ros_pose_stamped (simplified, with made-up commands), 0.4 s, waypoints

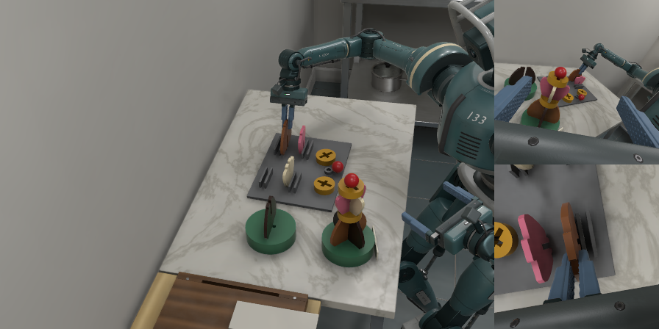R 442 -419 89, 18 27 -94, 83 -55 0, 8. L 360 256 318, 27 -96 -7, -94 -28 18, 110. Base. Camera 931 1029 1206, -18 -75 -64, -96 29 -7
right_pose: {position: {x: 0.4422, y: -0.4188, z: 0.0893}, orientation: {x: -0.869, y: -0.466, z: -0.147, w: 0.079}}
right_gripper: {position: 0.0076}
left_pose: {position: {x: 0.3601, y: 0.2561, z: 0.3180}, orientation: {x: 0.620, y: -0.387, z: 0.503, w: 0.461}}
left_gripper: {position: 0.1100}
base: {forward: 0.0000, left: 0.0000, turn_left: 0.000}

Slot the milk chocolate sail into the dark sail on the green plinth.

right_pose: {position: {x: 0.4422, y: -0.4188, z: 0.1053}, orientation: {x: -0.870, y: -0.462, z: -0.152, w: 0.077}}
right_gripper: {position: 0.0054}
left_pose: {position: {x: 0.3603, y: 0.2565, z: 0.3180}, orientation: {x: 0.620, y: -0.387, z: 0.503, w: 0.461}}
